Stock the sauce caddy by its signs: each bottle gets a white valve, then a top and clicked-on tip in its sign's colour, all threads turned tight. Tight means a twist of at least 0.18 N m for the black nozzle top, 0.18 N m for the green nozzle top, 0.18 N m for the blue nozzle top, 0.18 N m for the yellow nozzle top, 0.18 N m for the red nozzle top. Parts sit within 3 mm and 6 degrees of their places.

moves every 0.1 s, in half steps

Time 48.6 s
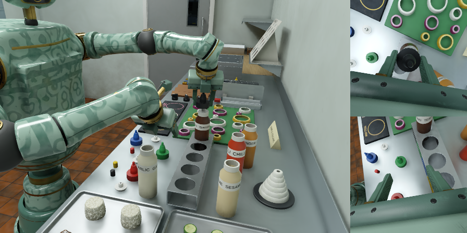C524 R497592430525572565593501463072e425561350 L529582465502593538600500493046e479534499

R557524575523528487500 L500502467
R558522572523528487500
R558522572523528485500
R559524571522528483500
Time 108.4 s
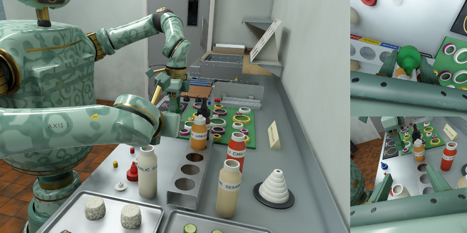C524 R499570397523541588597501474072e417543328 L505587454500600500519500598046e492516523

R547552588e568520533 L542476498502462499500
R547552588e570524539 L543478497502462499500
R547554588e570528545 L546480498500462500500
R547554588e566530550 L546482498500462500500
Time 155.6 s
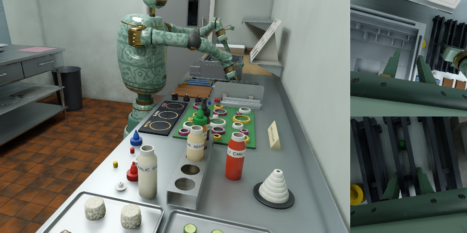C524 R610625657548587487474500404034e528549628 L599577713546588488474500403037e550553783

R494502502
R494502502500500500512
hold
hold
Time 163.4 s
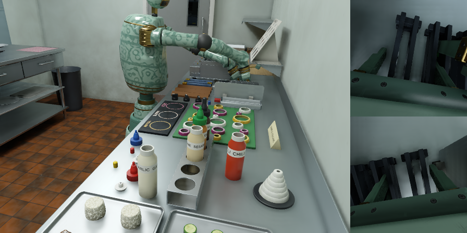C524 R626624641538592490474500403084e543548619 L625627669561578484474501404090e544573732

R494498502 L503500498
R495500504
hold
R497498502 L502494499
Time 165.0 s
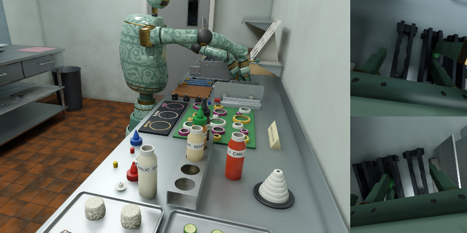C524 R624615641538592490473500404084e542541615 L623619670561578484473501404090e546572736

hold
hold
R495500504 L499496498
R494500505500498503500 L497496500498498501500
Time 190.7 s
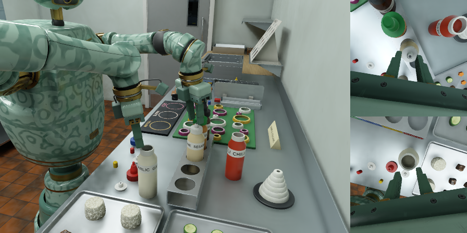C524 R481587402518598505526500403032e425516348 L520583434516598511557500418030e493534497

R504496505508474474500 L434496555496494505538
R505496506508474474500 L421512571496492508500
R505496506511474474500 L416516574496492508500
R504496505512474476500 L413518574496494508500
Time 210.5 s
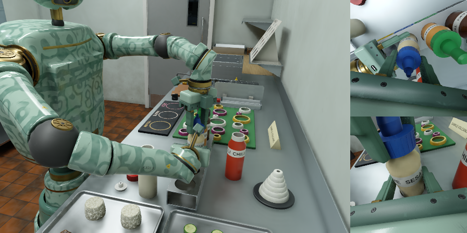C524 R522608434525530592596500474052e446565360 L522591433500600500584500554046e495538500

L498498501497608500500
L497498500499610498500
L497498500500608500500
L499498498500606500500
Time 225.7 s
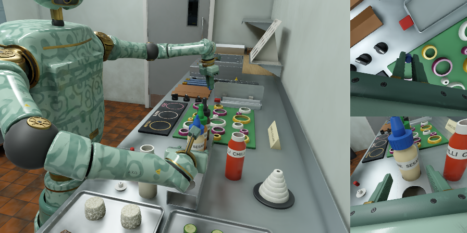C524 R518604420525531592597500474072e439561353 L552601585518598510550500413015e471557590

L478446409500500503500
L477460397
L476470393
L476474393
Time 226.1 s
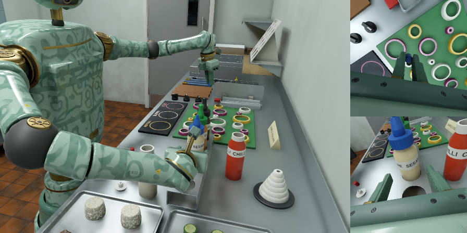C524 R518604420525531592597500474072e439561353 L548592565517598510550500413015e474555588

L476474393
L475474391
L476474390
L476474393
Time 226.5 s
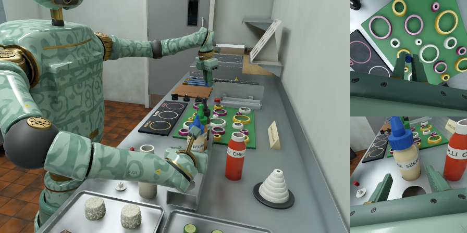C524 R518604420525531592597500474072e439561353 L543587542517598510550500414015e481553582

L476474393
L475474395
L475472395
L477472397
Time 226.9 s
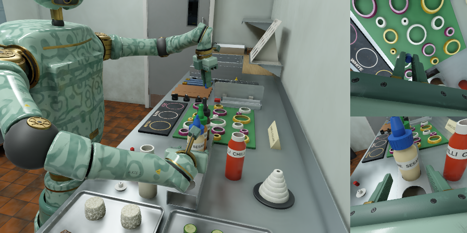C524 R518604420525531592597500474072e439561353 L538581520517598510550500414015e490548571

L475474395
L476474393
L475474395
L475472395
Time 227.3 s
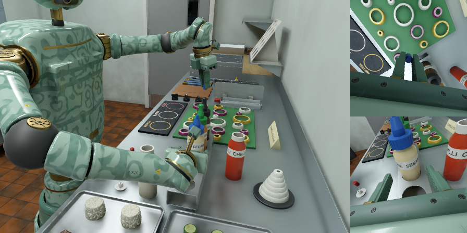C524 R518604420525531592597500474072e439561353 L534576497517598510550501414015e497541555

L477472394
L476474393
L474474394
L475472395
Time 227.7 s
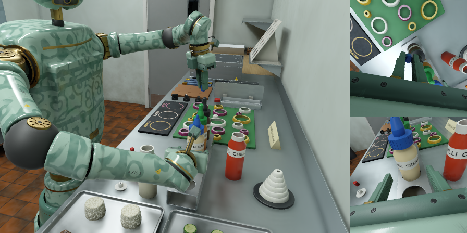C524 R518604420525531592597500474072e439561353 L529570475517598510550501414015e500533536

L477472397e496482402
L475474395e489486400
Re502492499 L475476395e477480397
L475476395e471478396
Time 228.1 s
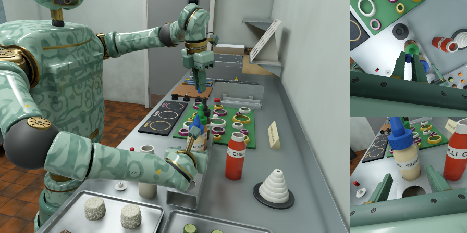C524 R518604420525531592597500474072e440561353 L524565452516598511550501414015e498529514

L476482400497502500500
L480510415
L485540434
L494554462
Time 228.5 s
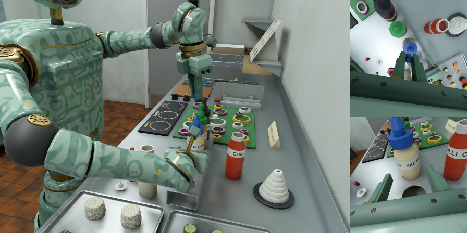C524 R518604420525530592597500474072e440560353 L520566434516598510550500413015e491529496

L499550486
L499530498
hold
hold
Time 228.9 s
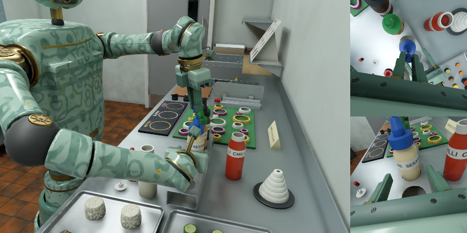C524 R518604420525531592597500474072e440560353 L520573432517598509550500413015e492534495

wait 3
L500500503
hold
hold
L498498501
hold
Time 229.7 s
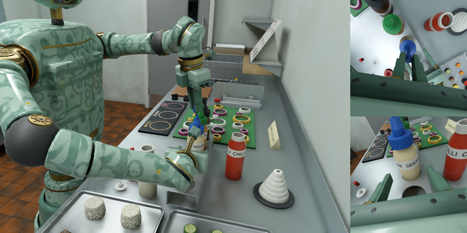C524 R518604420525531592597500474072e440560353 L520573432517598509550500413015e492534495

L500498503
L505500506
L510504507
L508512507
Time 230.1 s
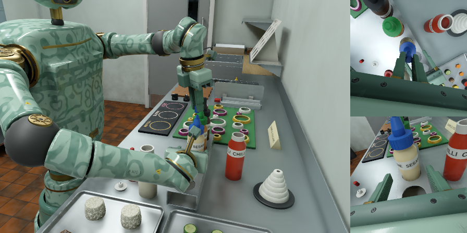C524 R518604420525531592597500474072e440560353 L522574433517598509550500413015e492535496

L502520503
L500524500
L500524500
L498524501
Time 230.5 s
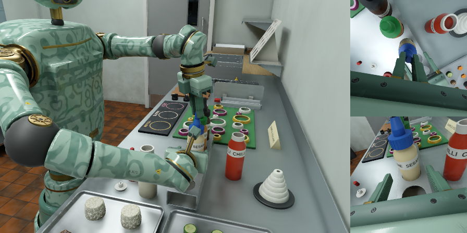C524 R518604420525531592597500474072e440560353 L522579433517598509550500413015e493538496

L498522501
L498522501
L500518500
L501508502
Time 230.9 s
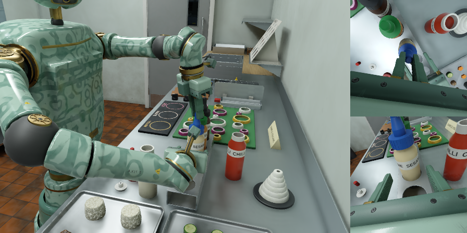C524 R518604420525531592597500474072e440560353 L522580433517598509550499413015e493539496

L500496503
L500488503
L498480501
L497482500
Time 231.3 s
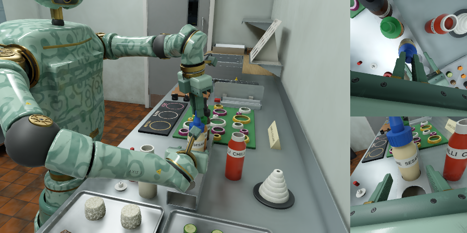C524 R518604420525531592597500474072e440560353 L522578433517598509550500413014e493538497

hold
hold
hold
L500500500
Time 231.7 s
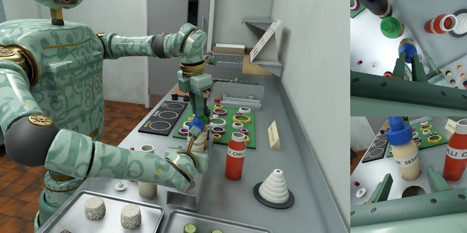C524 R518604420525531592597500474072e440560353 L522578433517598509550500413014e493537496

L499504498
L499508498
L500508500
hold
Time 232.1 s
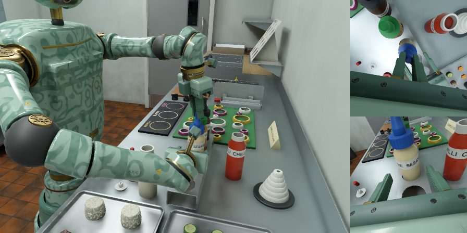C524 R518604420525531592597500474072e440560353 L522580433517598509550500413014e493538496

L498498501500500500517
hold
hold
hold
R498496501 L498496501
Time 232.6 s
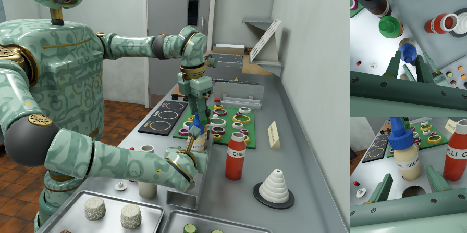C524 R518604420525531592597500474072e440560353 L522579433517598509550500413031e493538496

R497478500 L497478500
R496454495 L493460498500496500500
R489434486 L479466486496486505500
R480428470 L459486473494478509531
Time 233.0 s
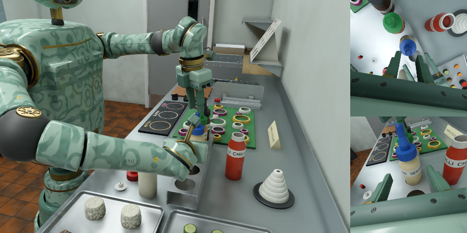C524 R517593418525531592597500474072e438555351 L519574431514599509555500417031e492534494

R465440448 L450504465491472512500
R454460430500500500500 L446512463491470512500
R446478420 L445514461490468513500
R444494420 L445514461490468513500
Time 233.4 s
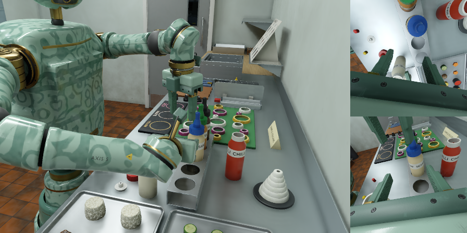C524 R507586403525531592596500473072e426550343 L508576423504600504573500431062e489534490

R444504420e443492475 L448514462489468511500
R448516422e450494480 L448514462487468510500
R457536437 L447514460487468510500
R469556456 L447514460486468508500
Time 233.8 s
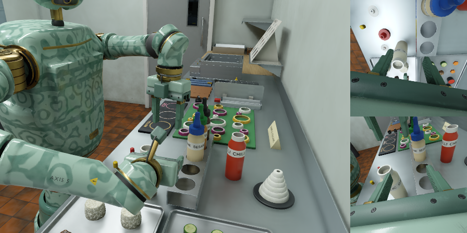C524 R497592388525531592596500474072e416550339 L497579414497600495587500450062e488535487

R483558478 L450512460486468508500
R492548493 L454512462485470507500
R498528501 L455512464485472507500
L460510470488478504500
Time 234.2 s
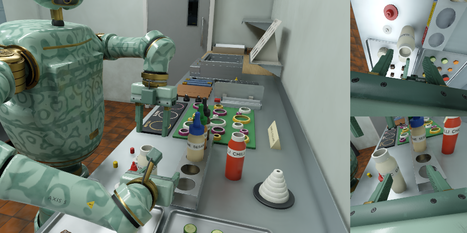C524 R496600387525530592597500474072e416554339 L488582406495599484595500470062e487538486

R500500500 L477504483492486503500
L491500494
hold
hold
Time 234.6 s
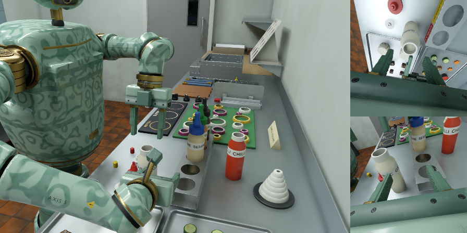C524 R496600386525531592597500474072e416554339 L486583404495598481597500474062e487538486

L500514500
L500528497
L500536497
L499536496
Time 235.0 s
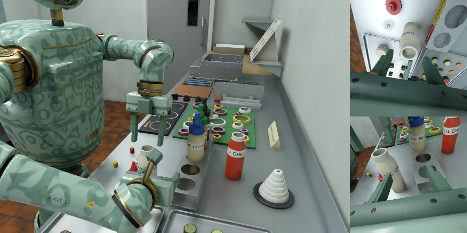C524 R496600386525531592597500474072e416554339 L486589404495598482597500474062e487541486

L498536497
L498532497
L499518498
hold
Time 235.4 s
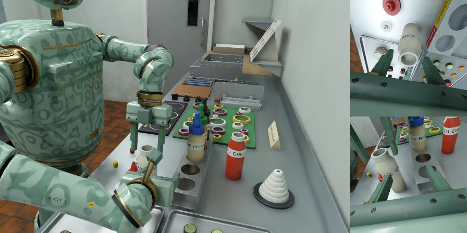C524 R496600386525531592597500474072e416554339 L486594403495598482597500474062e487545485

hold
L500498503500500500469
hold
hold
hold
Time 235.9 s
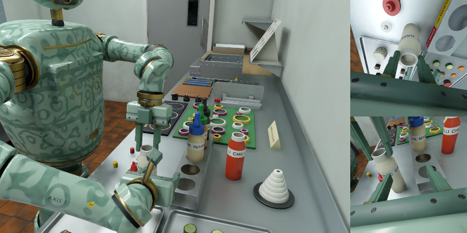C524 R496600386525531592597500474072e416554339 L486594403495598482597500474036e487545485

hold
hold
R495494486 L500472500500496500500
R491488472 L506444501500490500500
R490486467 L520422507500480500500
